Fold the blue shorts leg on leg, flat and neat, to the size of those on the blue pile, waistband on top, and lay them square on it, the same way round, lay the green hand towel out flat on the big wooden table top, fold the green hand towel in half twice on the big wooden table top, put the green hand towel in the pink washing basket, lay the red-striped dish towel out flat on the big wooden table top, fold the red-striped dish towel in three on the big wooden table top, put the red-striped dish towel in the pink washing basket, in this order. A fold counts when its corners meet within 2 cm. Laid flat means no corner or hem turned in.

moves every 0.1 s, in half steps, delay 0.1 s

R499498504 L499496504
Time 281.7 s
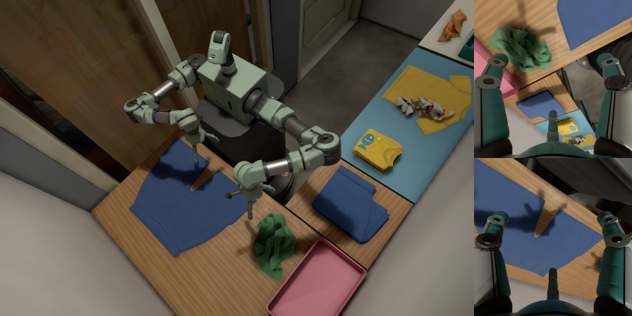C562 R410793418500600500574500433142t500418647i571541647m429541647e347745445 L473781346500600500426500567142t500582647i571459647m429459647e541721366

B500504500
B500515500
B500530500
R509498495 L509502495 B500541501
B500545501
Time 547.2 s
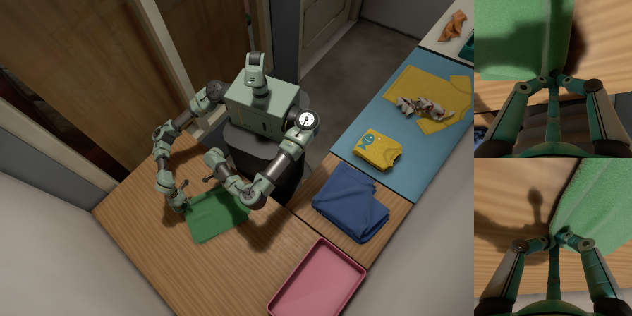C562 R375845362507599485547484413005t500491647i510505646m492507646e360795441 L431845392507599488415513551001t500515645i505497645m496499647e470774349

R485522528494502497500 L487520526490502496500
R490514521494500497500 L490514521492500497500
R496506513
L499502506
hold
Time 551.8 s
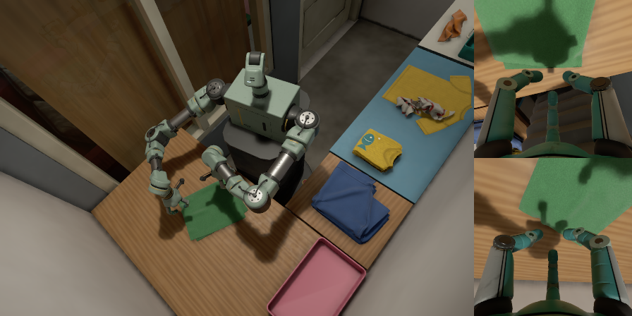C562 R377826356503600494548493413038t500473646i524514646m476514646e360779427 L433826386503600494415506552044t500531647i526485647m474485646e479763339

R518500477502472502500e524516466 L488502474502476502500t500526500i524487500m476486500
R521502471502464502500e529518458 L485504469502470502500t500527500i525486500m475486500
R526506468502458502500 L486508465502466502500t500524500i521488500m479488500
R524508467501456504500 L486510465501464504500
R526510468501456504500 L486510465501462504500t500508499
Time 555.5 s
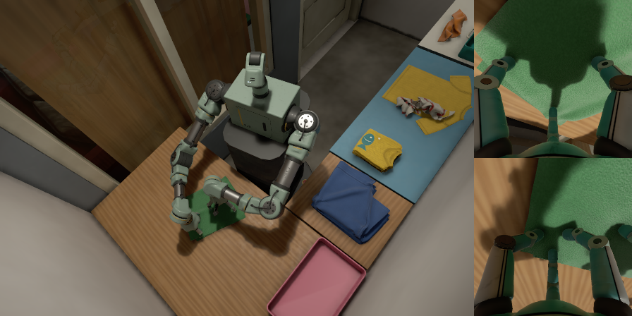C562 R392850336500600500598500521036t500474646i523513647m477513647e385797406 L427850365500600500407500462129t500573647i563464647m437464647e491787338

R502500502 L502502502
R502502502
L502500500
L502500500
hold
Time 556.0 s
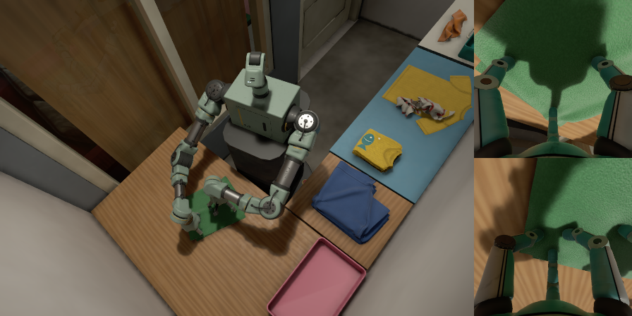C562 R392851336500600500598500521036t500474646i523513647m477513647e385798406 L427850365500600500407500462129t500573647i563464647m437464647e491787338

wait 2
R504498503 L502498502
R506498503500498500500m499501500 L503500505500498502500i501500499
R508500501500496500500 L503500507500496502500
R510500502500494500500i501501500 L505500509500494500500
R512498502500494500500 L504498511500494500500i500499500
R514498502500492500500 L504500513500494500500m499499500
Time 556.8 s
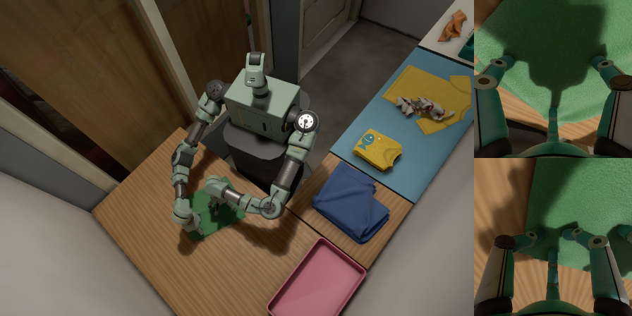C562 R393851336500600500597500524036t500474646i523513646m477513646e386798406 L427851366500600500409500460130t500573647i564464646m437464647e491788338

R514498502500492500500 L504500513500494500500
R516500503500492500500 L504500511500494500500i499499500
R514498502500492500500 L506500511500492500500
R514498502500492500500m499502500 L506500511500492500500m499500499
R514498502500492500500t500499501 L506500511500492500500
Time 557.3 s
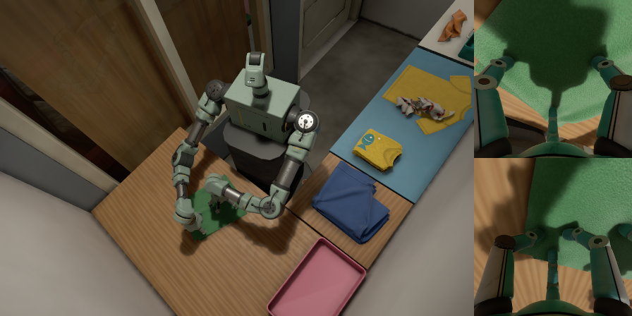C562 R396851336500600500595500530037t500474646i523513646m477513646e386798406 L428851369500600500411500455131t500574647i564463646m437463647e491789339

R516500503500494500500 L504500511500494500500t500499500
R514500502500494500500i501501501 L504500511500494500500
R512500502500494500500m499501501 L502500511i499500501
Lm499500500
L503500505500498500500i498500501
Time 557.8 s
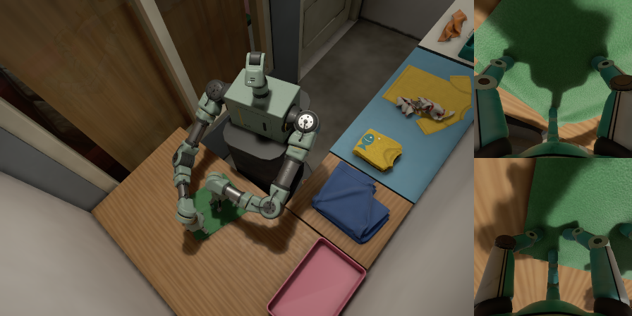C562 R398851336500600500594500534037t500473647i523513647m477513646e387799405 L428851371500600500413500451131t500573647i564463647m437463646e491790340

Lt500499500
R504498503
Rt500500499
hold
R502496502500504500500t500494499i506505500m493505501 L502496500t500491500i493504499m508504500
R502488502500508500500t500493500i507505500m491505501 L502488500500502500500t500488500i490506499m511506500
R502478502500516500500t500492500i508506500m491505501 L504476499500506500500t500489500i490506500m511506500e498472489
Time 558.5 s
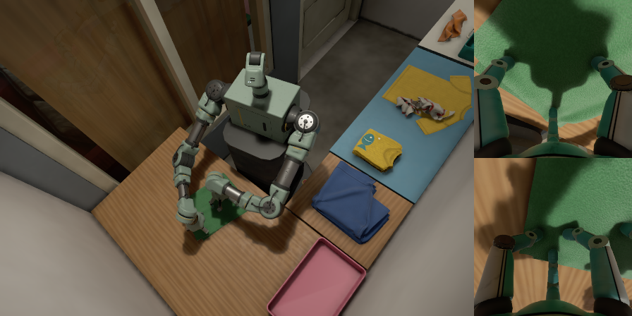C562 R398851336500600500594500533041t500471646i524514646m476515647e387799405 L428851371500600500413500451123t500569646i561465647m440465646e491790339

R500464502500526500500t500496500m493504500 L505464497500510500500t500493500i489506500m511507500e497456483
R496458501498534500500t500500501i501500500m498501500 L507458495500512500500t500496500i488507500m511507500
R496460501498542500500i498498500m502499500 L509460495500512500500t500496500i489506500m511506500
R492466499498546500500m503498500 L513466492500514500500t500494500i489506500m511506500
R492470497500548500500t500501500m503498500 L516472489500514500500t500492500i489506500m511506500
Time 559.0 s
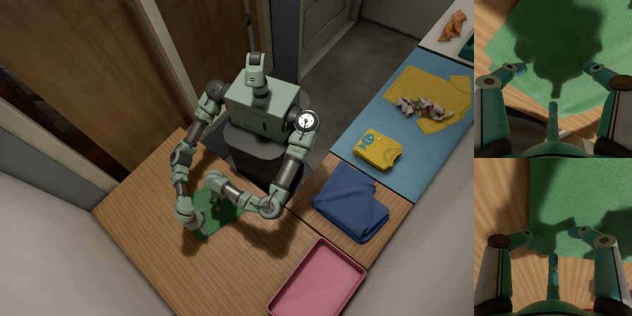C562 R398844336500600499599500511053t500467647i530517647m469518647e384794405 L429844370500600500409500458090t500558646i544475646m456475646e491781336

R490474496500548500500i499499500 L519474485500514500500t500491500i490506500m511506500
R489476496500548500500 L521478481500514500500t500491500i490506500m510506500
R487476494498548502500 L524478480500514500500t500489500i495503500m504502500
R487478494498548502500 L526480476500514500500t500488500i496502500m504502500
R485480493498548502500 L528482476500514500500t500488500i497502500m503502500
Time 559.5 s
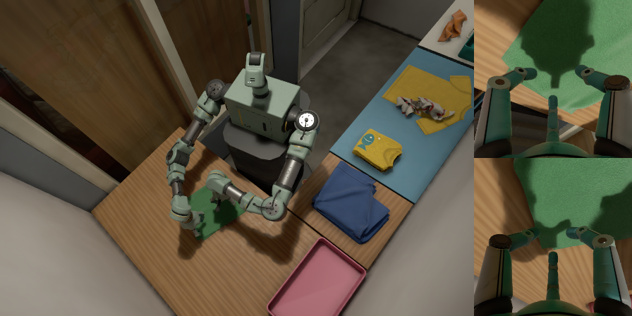C562 R395839335500600499597500475050t500467647i528516647m472517647e382790404 L433839366500600500405500468061t500544646i531482646m469482646e495777332

R485484493498548500500 L531484475500514500500t500496500i494504499m506503499
R485486491498546500500 L531486475500514500500t500486496i479512492m520512492
R487486492498546500500 L531488475500514500500t500498500i499500500m501500500
R489490492498546502500 L528492476500514500500t500489498i491505497m510506497
R491492494498548502500 L526494476500514500500t500503502i510494504m490494504
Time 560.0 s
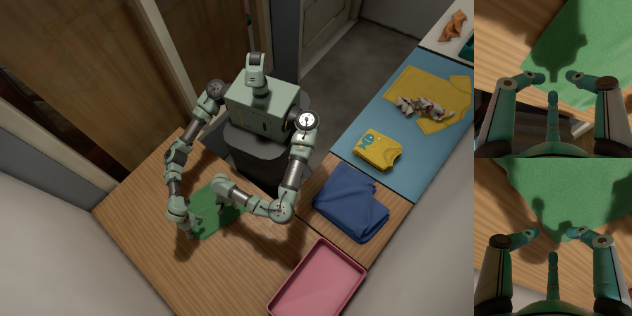C562 R391837332499600498582500442050t500467647i528516647m472517647e381786403 L439836360500600500402500478035t500531645i520488644m480488644e503773329

R493494495498548500500 L526494480500512500500
R493494495498548500500 L523496482500512500500
R493496495498548500500e510498491 L521496483500510500500
R495496495498548500500e512500490 L521498481500510500500
R497498495498548500500 L521498483500510500500
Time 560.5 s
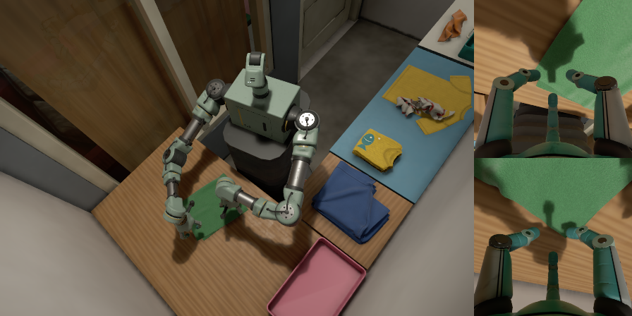C562 R389836331498600497556499417050t500467647i528516647m472517647e382785402 L444836356500600500401500487048t500532646i528484647m472484646e508771326

R497498495498548500500 L521498483500510500500
R497496495498546500500 L521498485500510500500
R496496497498546500500 L521498485500510500500
R496496497498544500500 L519498485500510500500
R498498500498542500500 L516498487500510500500
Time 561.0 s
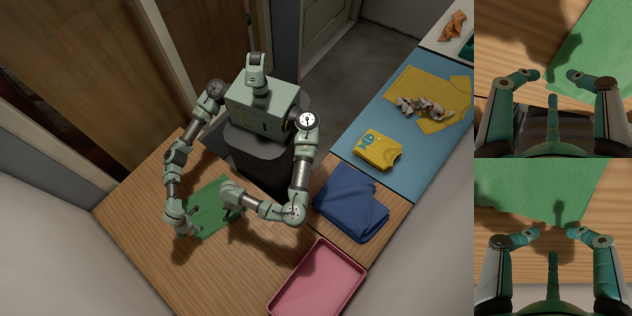C562 R388836329497600497526498404050t500467647i528516647m472517647e382784401 L448836352500600500400500494049t500532646i528484647m472484646e513770325

R498496500498534500500 L512496490
R498496500498526500500 L509496493500506500500
R498496500498518500500 L507496497
R500496502
hold
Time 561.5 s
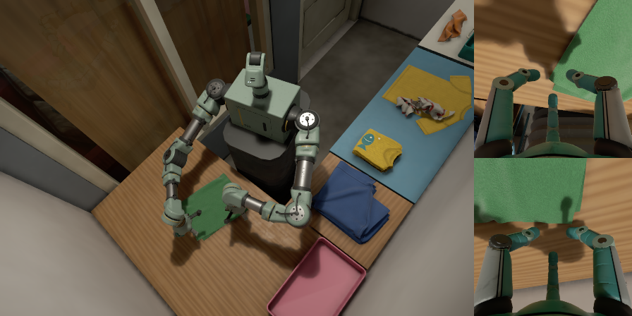C562 R387836328497600496501496400050t500467647i528516647m472517647e382784401 L451836349500600500400500500049t500532646i528484647m472484646e516769324

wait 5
R501498504
hold
hold
hold
R502502502 L500506502
R502512502500500498500 L500514502
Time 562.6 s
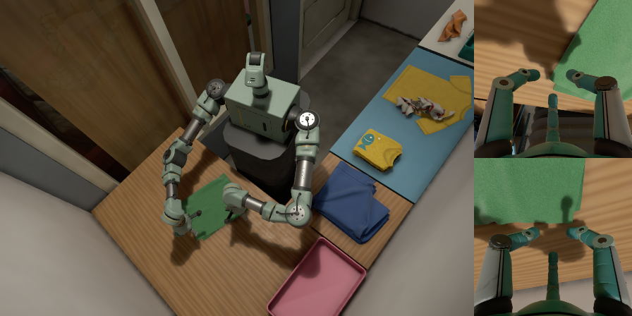C562 R387836329497600496500496400050t500467647i528516647m472517647e382784401 L451836349500600500400500500049t500532646i528484647m472484646e516769324

R502524500502500498500 L500526502500498500500
R502532498503502496500 L498532502
R502536498 L498538502498496500500
R502538498503502496500 L498540502
R502538498 L497540504
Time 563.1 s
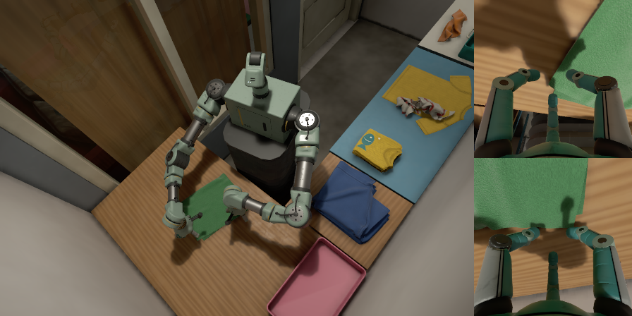C562 R387844328499600498499498400050t500467647i528516647m472517647e385787400 L450844349500600500400500498049t500532646i528484647m472484646e515774325

R502536498502502498500 L497538504500498500500
R502530500502502498500 L498532502
R502522500 L500524502500498500500
R502512500 L500514502
R502504502500500500500
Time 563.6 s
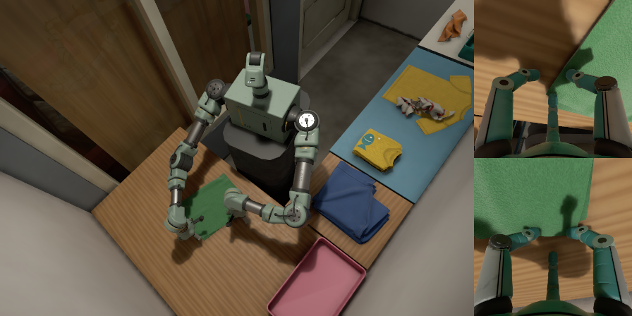C562 R387850327500600500498500400050t500467647i528516647m472517647e389789398 L450851350500600500400500497049t500532646i528484647m472484646e514779327

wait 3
R501498504 L502500500
R501500504
R501502504t500501499 L502502502
R502504502
R502504502
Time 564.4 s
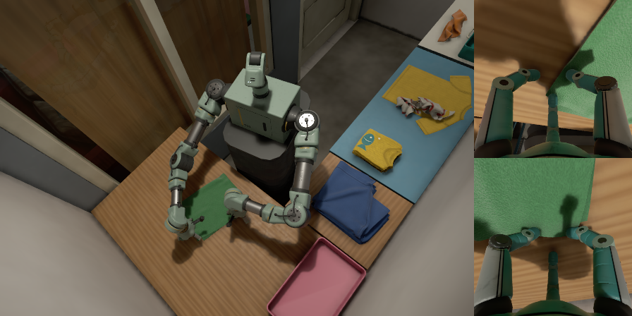C562 R388851327500600500499500400049t500468646i528516647m472517647e389789398 L450851350500600500400500497048t500532646i528484647m472484646e515779327

hold
L502502502
hold
Rt500499501 Lt500500501
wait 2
Rt500503501i496498500m504497500 Lt500496500i497502500m503502500
Rt500504500m505497499 Lt500494500i496503500m504502500
R501500504t500505500i496498500m505497500
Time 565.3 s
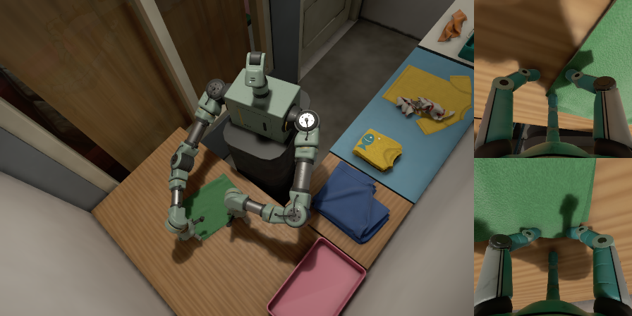C562 R388852327500600500499500400046t500469647i527515647m473515647e389789398 L450851350500600500400500497046t500531647i527484647m473484646e515779327

R501502504t500506500i495498500m505497500 L502502500t500494500i496503500m504502500
Rt500505500i495498500m504498500 Lt500494499i496502500m504503500
Rt500505500i495498500m505497500 Lt500496499i496502500m504503500
Rt500506500i495498500m505497500 L504504503t500499499i495502500m504503500
Ri494497500m505497500 Li496502500m504502500
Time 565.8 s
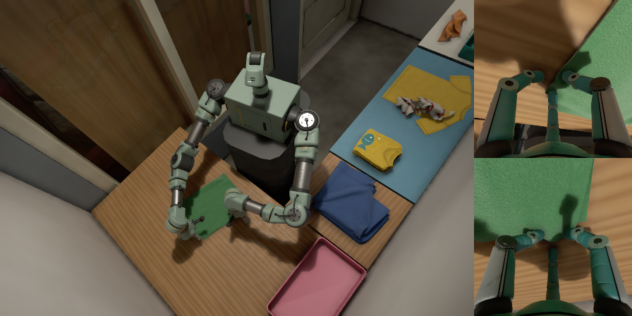C562 R388852327500600500499500400034t500475647i524513647m479512647e389789398 L449851349499600500400499497035t500526647i521488647m478487647e515779327

Rt500506500m505497500 Li496503500m504502500
Rt500506500i494497500m505497500 Li496503500m504502500
Rt500506500i493497499m505497500 Lt500500501i496503500m504503500
R497502504t500506500i493498499m505497500 Li495502500m504503500
Rt500506500i492498499m505497500 Li495502500m505503500
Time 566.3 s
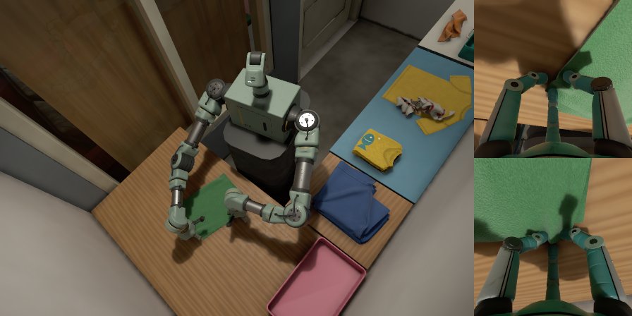C562 R388852327501600500499500400021t500483647i520510648m486508647e389789398 L449851349499600500400499497027t500527647i516491647m483490647e515779327

Rt500507499i497500499m505497499 Li495502500m505502500
Rt500507499m505497499 Li495503500m505502500
R497502504t500507499m506497499 Li495503500m505503500
Rt500501499 Li495503500m505503500
Rm506496499 Lt500500499i495503499m505503499
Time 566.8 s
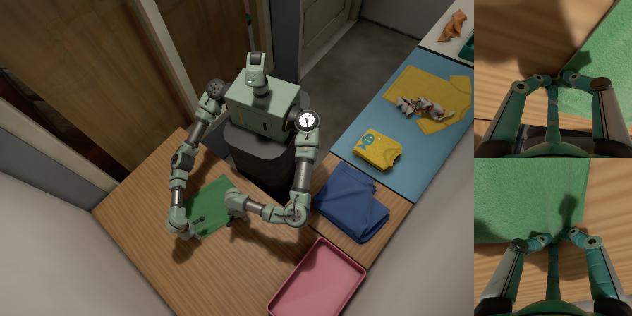C562 R388852327501600500499500400012t500490648i519509648m492506648e389789398 L449851349499600500400499497016t500527647i508495647m490494647e515779327

Rm506495499 Li495503499m505503499
Rm507495498 Li495503500m505503500
Rt500505498i491497497m508494495 Li495503500m505503500
Rt500516491i478490488m520488484 Lt500501500m506503499
Rt500525484i467484477m529482472 Lt500495499i491504495m509504495
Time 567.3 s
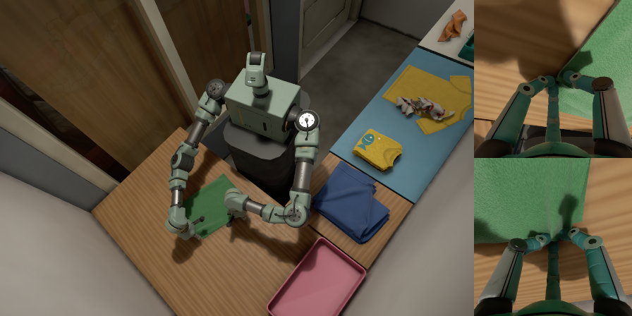C562 R388852327501600500499500400008t500489647i518509647m497503647e389789398 L450851349500600500400500497011t500528646i505498648m493497648e515779327

Rt500525483i468483475m528483471 Lt500484494i478511483m522511484
R499500504i469484477 Lt500474489i468516471m531516472
R499500504 Lt500475487i465516467m534516468
Rm527483473 Lt500478489
R499500504 L504502503m534514470
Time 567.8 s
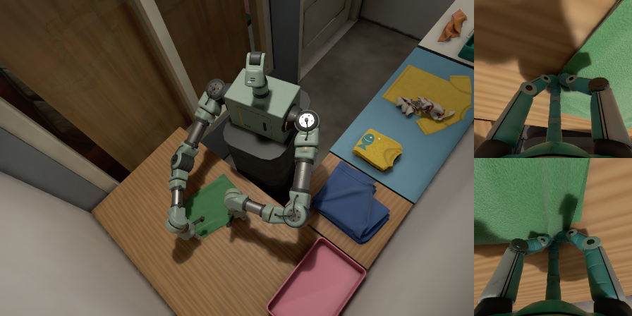C562 R388852327500600500499500400001t500492645i515506645m500501645e389789398 L449852349500600500400500497005t500520644i505503646m495502646e514779327

hold
R499502504
L504502503
L504504503
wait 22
R499498504 L504498503
R499492504 L503494505500498500500
R499486506 L503484507
R501478508500498502500 L503476509
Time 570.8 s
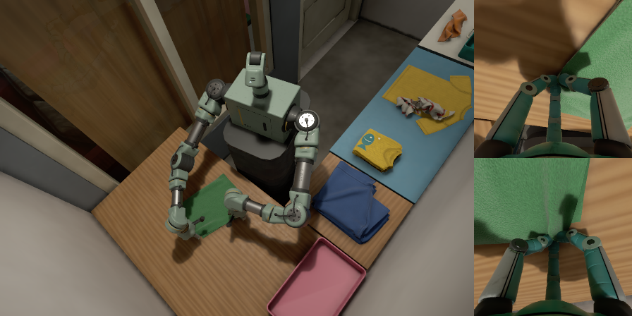C562 R388852327501600500499500400001t500492645i515506645m500501645e389789398 L449851350499600500400499496004t500520644i505503646m495502646e515779327

R500472510 L502468511500498498500
R502468512 L500464512
R500468512500498500500 L497462516500496498500
R502468512500496500500 L497462518
R502470512502494500500 L495464517500496500500
